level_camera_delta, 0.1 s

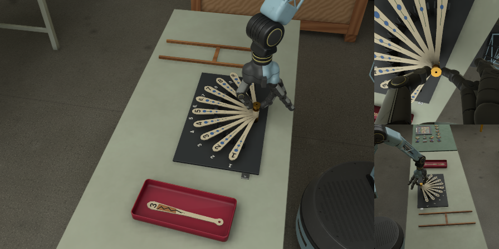R 201 927 1006, 1 100 -1, 100 -1 5, 21, tips 0 -24 176, 30 97 175, 0 20 178, -30 108 170. Camera 1008, -2 71 70, 100 4 0

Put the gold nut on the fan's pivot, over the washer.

R500503500500499500485t500505499i500499501m500492497r500501500
